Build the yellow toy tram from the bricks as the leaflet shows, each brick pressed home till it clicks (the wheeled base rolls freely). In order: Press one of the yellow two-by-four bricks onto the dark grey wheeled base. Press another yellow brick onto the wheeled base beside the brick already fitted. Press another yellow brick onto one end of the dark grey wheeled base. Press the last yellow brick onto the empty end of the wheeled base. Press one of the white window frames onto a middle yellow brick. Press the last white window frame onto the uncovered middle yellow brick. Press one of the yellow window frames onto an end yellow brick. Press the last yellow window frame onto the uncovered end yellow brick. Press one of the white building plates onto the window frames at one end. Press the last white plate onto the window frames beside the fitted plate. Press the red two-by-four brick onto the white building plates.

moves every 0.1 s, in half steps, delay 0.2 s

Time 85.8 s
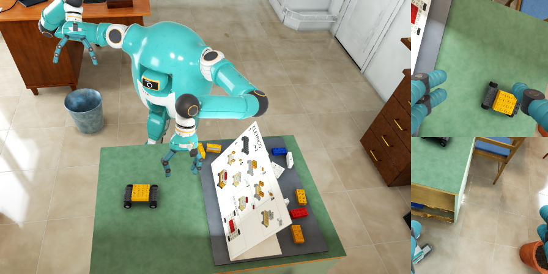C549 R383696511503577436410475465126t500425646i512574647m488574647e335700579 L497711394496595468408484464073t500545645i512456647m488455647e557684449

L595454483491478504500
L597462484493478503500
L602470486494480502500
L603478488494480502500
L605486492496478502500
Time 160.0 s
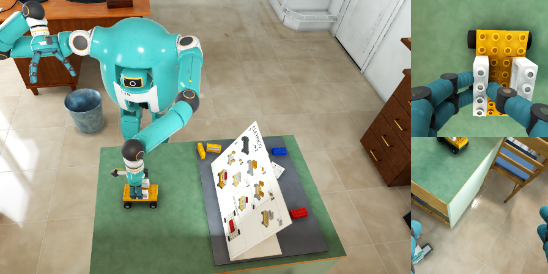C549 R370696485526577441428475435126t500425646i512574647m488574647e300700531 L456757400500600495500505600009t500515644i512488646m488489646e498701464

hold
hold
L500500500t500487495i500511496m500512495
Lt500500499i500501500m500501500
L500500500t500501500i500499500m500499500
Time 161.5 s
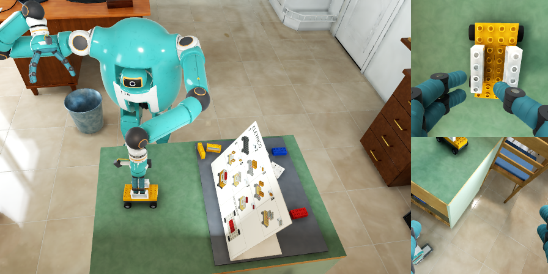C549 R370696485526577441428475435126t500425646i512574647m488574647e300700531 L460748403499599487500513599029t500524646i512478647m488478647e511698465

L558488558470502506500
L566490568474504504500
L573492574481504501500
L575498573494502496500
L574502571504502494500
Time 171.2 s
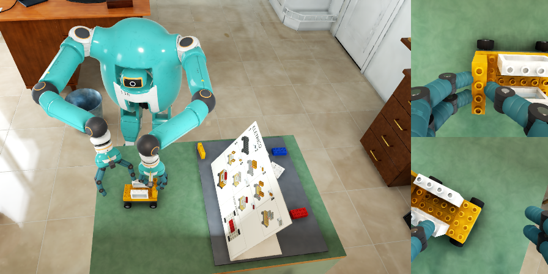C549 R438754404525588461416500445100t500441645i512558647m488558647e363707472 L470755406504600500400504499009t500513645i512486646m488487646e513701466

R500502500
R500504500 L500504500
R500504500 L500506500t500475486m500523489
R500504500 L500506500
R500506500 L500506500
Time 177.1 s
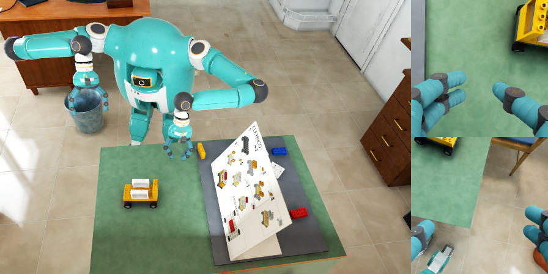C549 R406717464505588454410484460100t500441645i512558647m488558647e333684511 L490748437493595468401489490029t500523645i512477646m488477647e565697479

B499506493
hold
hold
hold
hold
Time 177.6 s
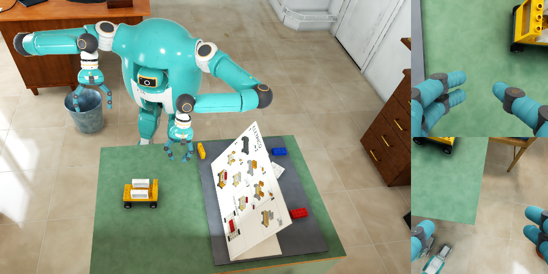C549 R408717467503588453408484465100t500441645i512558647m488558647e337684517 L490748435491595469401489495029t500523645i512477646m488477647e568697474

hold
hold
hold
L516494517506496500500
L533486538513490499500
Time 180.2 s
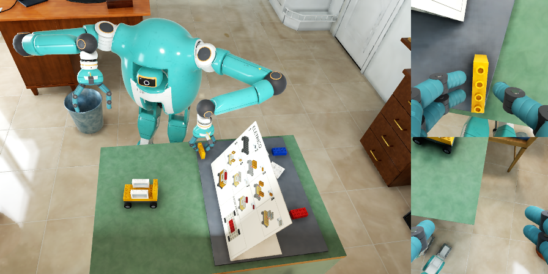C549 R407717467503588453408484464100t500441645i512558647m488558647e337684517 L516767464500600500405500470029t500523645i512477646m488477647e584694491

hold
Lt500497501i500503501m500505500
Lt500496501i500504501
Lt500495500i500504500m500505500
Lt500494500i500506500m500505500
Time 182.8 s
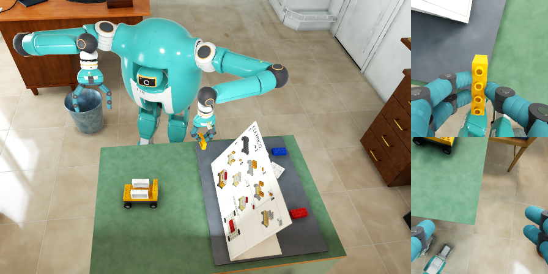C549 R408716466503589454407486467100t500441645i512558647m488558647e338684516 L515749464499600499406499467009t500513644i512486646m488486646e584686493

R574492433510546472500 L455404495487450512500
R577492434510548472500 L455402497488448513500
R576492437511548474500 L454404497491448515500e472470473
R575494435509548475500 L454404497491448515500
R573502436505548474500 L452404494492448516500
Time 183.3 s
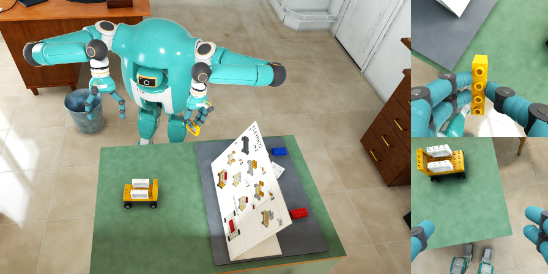C549 R426713451508591460401510503100t500441645i512558647m488558647e355683499 L504725463494599487428486432009t500513644i512486646m488486646e579681488

R568512440501550476500 L449406491491448521500
R556536451495548478500 L448412489491448521500
R545558462490548480500 L445416486494448522500
R535574469486548482500 L440424479497448525500
R532580472484548481500 L434432471497448525500e443454482
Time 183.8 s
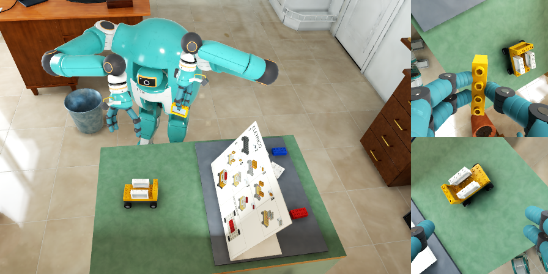C549 R445716435510591460417530547100t500441645i512558647m488558647e375685489 L490699460488596473471471409009t500513644i512486646m488486646e567672479

R531584475481546480500 L430446461500448526500e443452488
R529586475481544480500 L425460453502448527500e442464485
R527588476483542479500 L422484441506448526500t500475487m500522489e436486474
R525586477484538481500 L423508432510450524500
R517566484488524486500 L431526431515450522500
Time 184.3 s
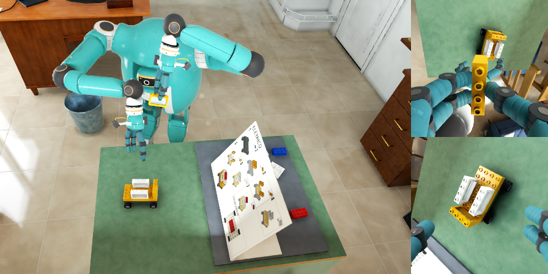C549 R454737427505582443451552570100t500441645i512558647m488558647e381699486 L472682451481592465525470408009t500513644i512486646m488486646e550660473

R507554495495512493500 L442548431520450518500
R501526497 L451558432522448513500
R500508500 L460568434523448510500
L467578436524450505500
L473584438525450503500
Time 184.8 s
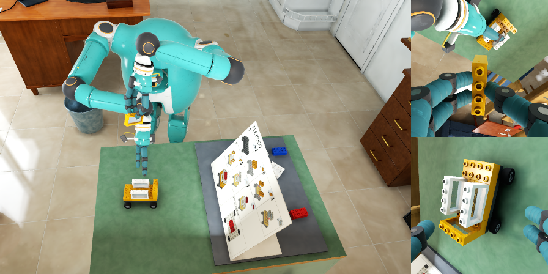C549 R458753424502577436472562573100t500441645i512558647m488558647e386711486 L454691432482594470570491429009t500513645i512486646m488487646e532664465

L476586441525450498500
L479590442524450497500
L479590444524450495500
L480586446521452494500
L483588453517460493500
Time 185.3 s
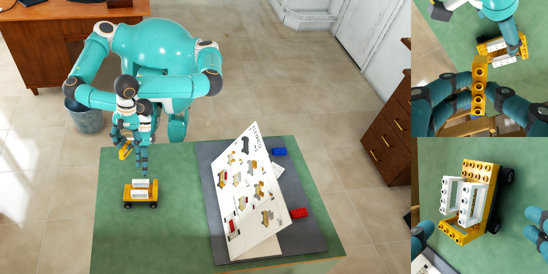C549 R458754424502577436471562573100t500441645i512558647m488558647e386711486 L447714416492599487595504470009t500513645i512486646m488487646e514674460

L488588466510470494500
L494574479505482496500
L498554490501492497500
L500528496
L500512500
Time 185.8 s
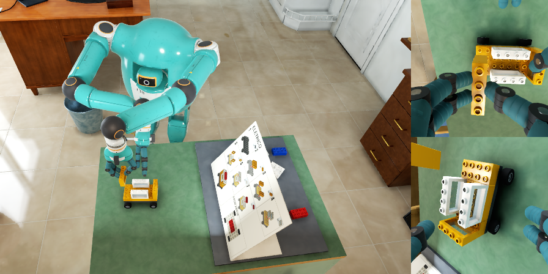C549 R458754424502577436471562573100t500441645i512558647m488558647e386711486 L443737406500600500600500503009t500513645i512486646m488487646e493686461

hold
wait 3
L500498500
hold
L497498499
hold
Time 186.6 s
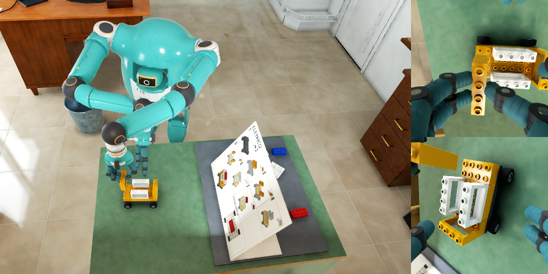C549 R458754424502577436471562573100t500441645i512558647m488558647e386711486 L443741405500600500600500503009t500513645i512486646m488487646e493688460

hold
hold
R501510502500498500500 L501510502502502504500
R501522502 L502522504500502506500
R500532500500498500500 L503534503500500506500
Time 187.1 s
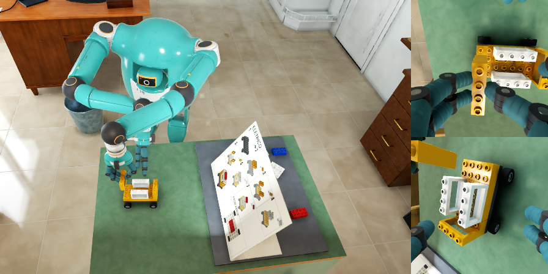C549 R458754424502577436471562573100t500441645i512558647m488558647e386711486 L443741405500600500600500503009t500513645i512486646m488487646e492688461

R502534499500496500500 L503538501
R501530502 L501540502
R498520501 L500538500
R500508500 L500532500
L500526500
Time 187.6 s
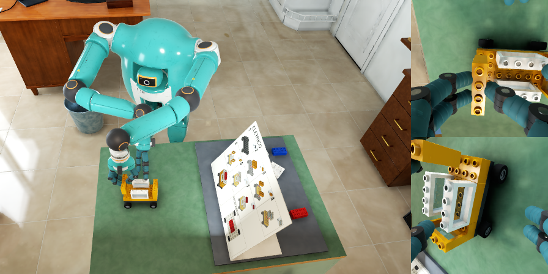C549 R459761424504577436469562573100t500441645i512558647m488558647e386715487 L443749406496600500600504503009t500513645i512486646m488487646e498693459

hold
L501504502
hold
hold
L502502499
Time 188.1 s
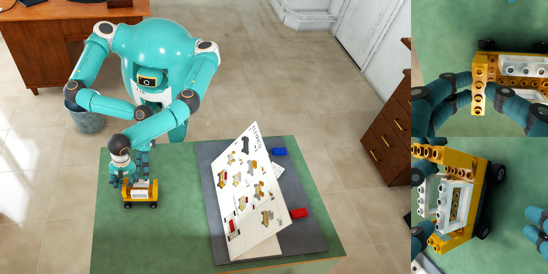C549 R459762424504577436469562573100t500441645i512558647m488558647e386716487 L443755406496600500600504503009t500513645i512486646m488487646e498696458

R500502500 L502506499500502500500
R500504500 L500508500
R500506500 L500506500
R500506500 L499506498
hold
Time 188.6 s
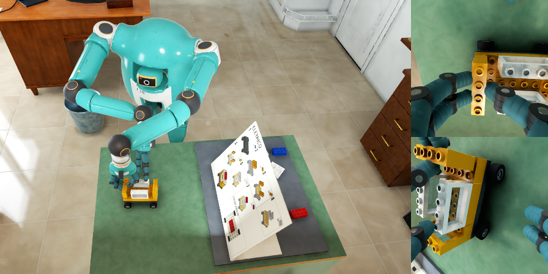C549 R459763424504577436469562573100t500441645i512558647m488558647e386716487 L443756406496600500600504502009t500513645i512486646m488487646e498696458

R500502500 L500508500
L500512500
L500514500
L500516500
R499502498 L500520500
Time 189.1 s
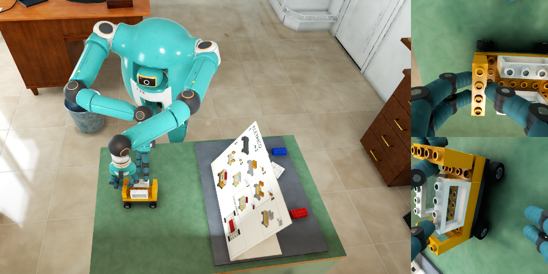C549 R459763424504577436470562572100t500440645i512558647m488558647e386716487 L443756406496600500600504502009t500513645i512487646m488487646e498697458

Rt500501500 L500520500
L502514499
hold
L502510499
Rt500502501 L502506499
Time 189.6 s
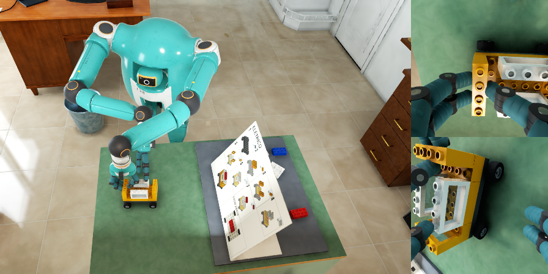C549 R459764425504577436469562572101t500440645i512558647m488558647e386716487 L443757406496600500600504502009t500513645i512487646m488487645e498697458

L500504500
Rt500503501 L500502500500500500500
hold
hold
R499500498500500500500 L497506499500500494500
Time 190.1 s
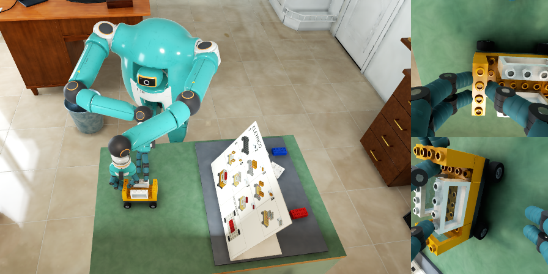C549 R459764424504577436469562572100t500440646i512558647m488558647e385717487 L443757406496600500600504502009t500513645i512487646m488487646e498697458

L496508500500500489500
Rt500502500 L496512500501500491500
L500514500
L502518499
R502502499 L502520499
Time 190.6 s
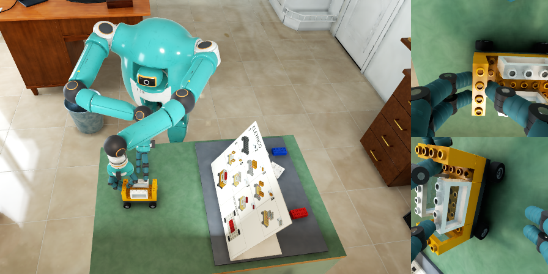C549 R458763424504576436469562572099t500441646i512558647m488558647e385716487 L442757406501600500600499502009t500513645i512487646m488487645e493697460

L502520499
hold
L502516499
L502510499t500473485m500520491
L500506500
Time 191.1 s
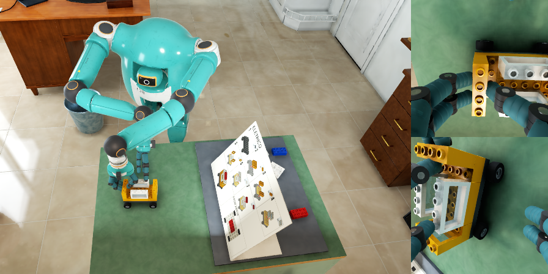C549 R459764424504577436469562572100t500441645i512558647m488558647e386716487 L442757406501600500600499502009t500513645i512487645m488488645e493697460

L500504500
hold
hold
hold
R500478500 L500504500t500486494i500511496m500511496
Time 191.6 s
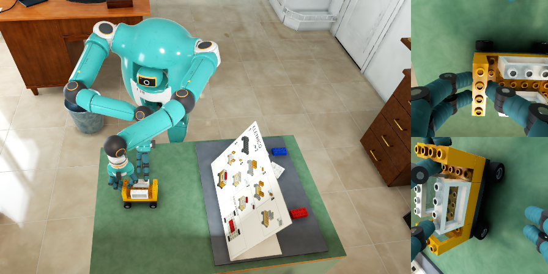C549 R459763424504577436469562572100t500441645i512558647m488558647e385717487 L442757406502600500600498502009t500513645i512487645m488487645e493697460

R499454503 L500502500t500501500i500501500m500501500
R492436518506500498500t500499500 Lt500501500i500499500m500499500
R483430539512500497500 L500502500t500502500i500497500m500497500
R473440561518498497500 Lt500502500i500496500m500496500
R465454579524496497500 L500498500t500507500i500493500m500492500
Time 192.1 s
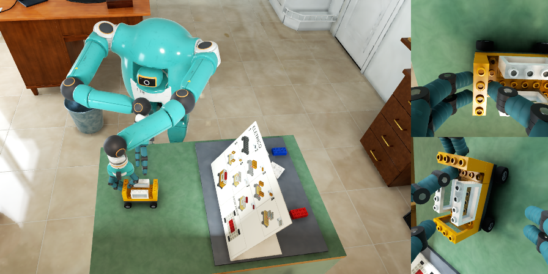C549 R457753427505578438470560574099t500442646i512558647m488558647e384712486 L442757406502600500600498502013t500516646i512486646m488486646e493697460

R461464585528498495500 L500484500t500507500
R459466586528498495500 L500468500498500501500
R461470580525498498500 L512462502493500505500i500498501m500498501
R463474573523498497500 L525462507487500510500
R460478570519498499500e454480519 L533468508483500511500
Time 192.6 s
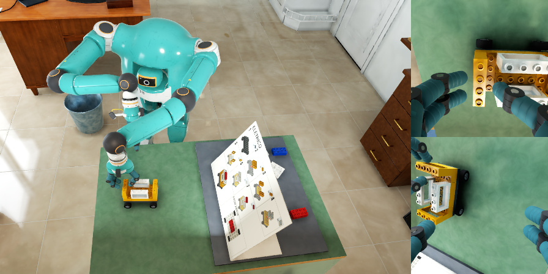C549 R447741449509590457470544585099t500441646i512558647m488558647e372705489 L443752406501600499600499502028t500523646i512479646m488478646e494695460

R445484572515500500500e440468529 L532478511483500511500i500499500
R428492562508500503500e430476541 L523488510487500510500
R411502541498502505500
R404510518488502507500
R400514499481502508500
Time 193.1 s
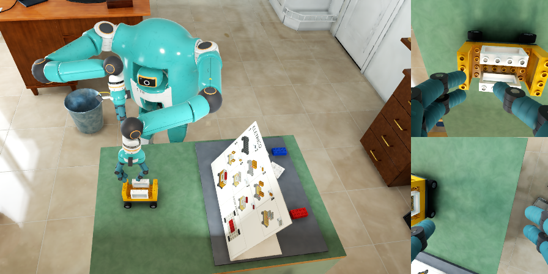C549 R432736467509594467469534589099t500441646i512558647m488558647e357700497 L450745408491598485600509501029t500524646i512477647m488478647e517690456

R413514492483502505500
R438516495486502503500
R462514498491502504500
R484506498
R497502497
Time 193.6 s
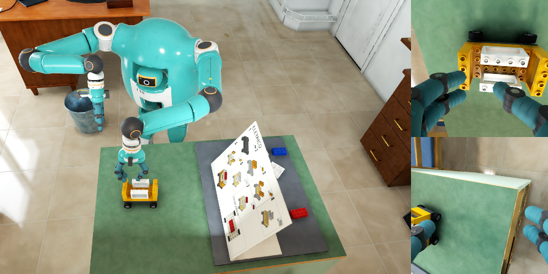C549 R409739467504588454469545584099t500441646i512558647m488558647e338701515 L450746408492599485600509501029t500524646i512477647m488478647e518690457

hold
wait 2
Lm500499500
Lt500507502i500493502m500492502
Lt500521505i500477504m500476504
Lt500537503i500465502m500462502
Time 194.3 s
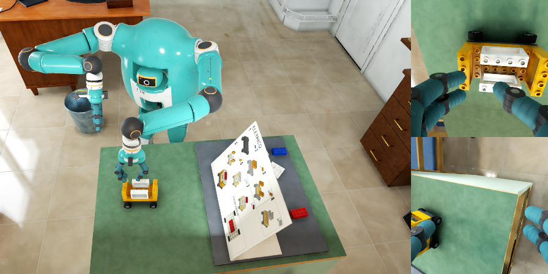C549 R408740466503588453469546583099t500441646i512558647m488558647e336701516 L450746408492599485600509501030t500524646i512477647m488477647e518690457

Lt500540499i500458498m500462499
Lt500529496i500469496m500472496
Lt500517496m500483496
Lt500509497
hold
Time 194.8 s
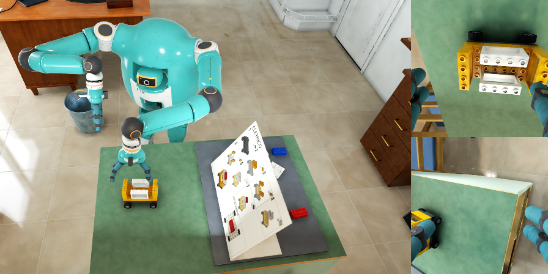C549 R408740466503588453469546583099t500441646i512558647m488558647e336701516 L450746408492599485600509501122t500569647i512430648m488432648e518690457

L504498500t500497499i500503499m500504499
L524490505498500501500t500488500i500511500m500512500
L546480507496502500500t500488500i500511500m500512500
L570464497492506497500t500489500i500511500m500511500
L585452485491508495500t500493500i500511500m500511500
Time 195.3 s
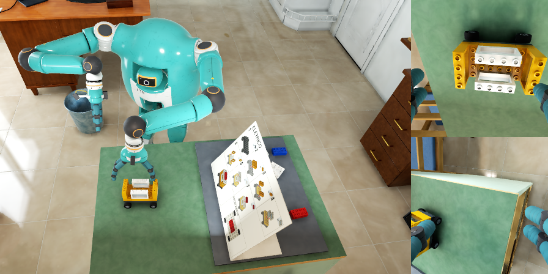C549 R408740466503588453469546584099t500441646i512558647m488558647e336702516 L453744408491598484600509501115t500567646i512434647m488435647e520689457

L590446476489508494500t500495500i500511500m500511500
L592446476487508494500t500495500i500511500m500511500
L592446478487508494500t500494499i500511498m500511497
L592446478488508492500t500493499i500511494m500511493
L590446476488510492500t500492500i500512489m500513487
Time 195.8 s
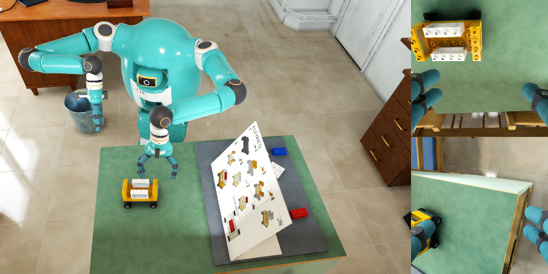C549 R408740466503588453469546583099t500441646i512558647m488558647e336702516 L477731404494597474600504493088t500556646i512451647m488451647e539683461

L590446476489510494500t500491498i500513486m500512487
L592446478489508494500t500491495i500510490m500504494
L592446478488508492500t500491491i500503494m500503495
L593446479487510490500t500490488i500502498m500502498
L593450479489510489500t500489492i500500499m500501498e540480534
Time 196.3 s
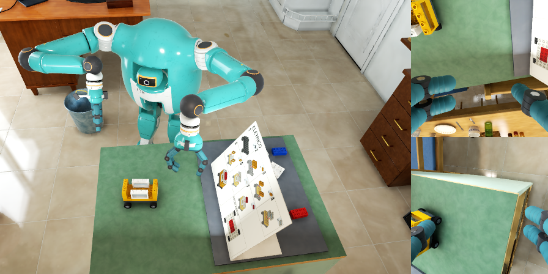C549 R408740466503588453469546583099t500441646i512558647m488558647e336702516 L502716397498593464599497485057t500543642i512470632m488468633e554677468

L596452482489512489500t500491499i500506498m500506498
L598454486491514489500t500502500i500501500m500501500
L599456490494518485500t500501496
L598460492495520483500t500500495i500498501
L602464495497522482500t500497498i500502499m500503499
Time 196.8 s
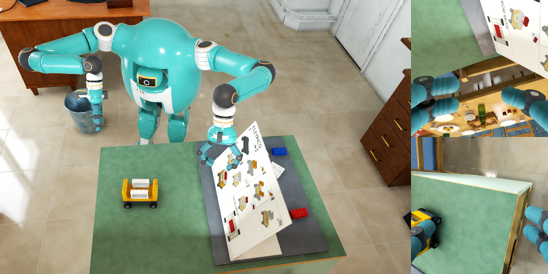C549 R408740466503588453469546583099t500441646i512558647m488558647e336702516 L528702392502590456595485474043t500532634i512472630m488472630e565673477

L603468499499524481500t500492498i500507497m500508497
L605470503502528478500t500498499i500501500m500501500
L604476507503530475500t500501499i500497501m500497501
L605482514507532474500i500495502
L604490518508536473500m500497501
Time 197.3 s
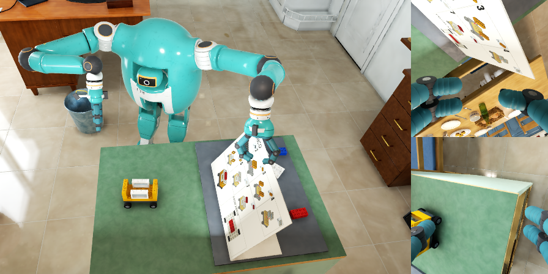C549 R408740466503588453469546583099t500441646i512558647m488558647e336702516 L557693392507588454582468452036t500528629i512475629m488475629e572671484

L601506526514538475500
L596524534516538476500m500499500
L582544542518536480500
L569562548520532485500
L551576551520528492500
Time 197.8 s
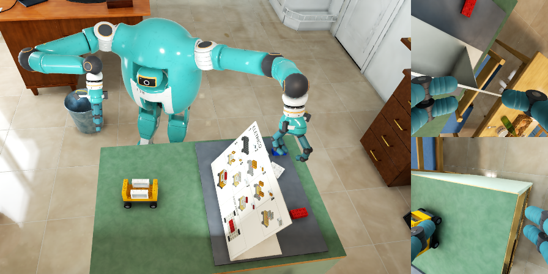C549 R408740466503588453469546583099t500441646i512558647m488558647e336702516 L584695399513591461552460425043t500530629i512471631m488471631e577672490

L534586551522524495500
L519590553522520500500
L510592550520516502500
L507594549519514503500
L504594548519514505500
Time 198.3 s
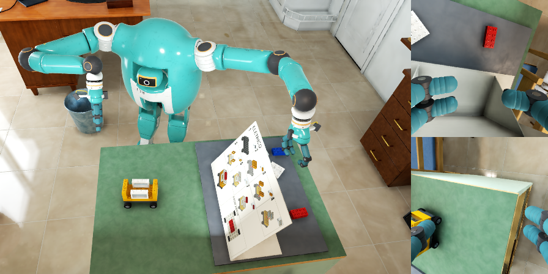C549 R408740466503588453469546584099t500441646i512558647m488558647e336702516 L595717414510597477531475408043t500530629i512471631m488471631e585676500

L503596550519514505500
L502596549517512506500
L502594549517512506500
L504592548516512507500
L506588547513510506500
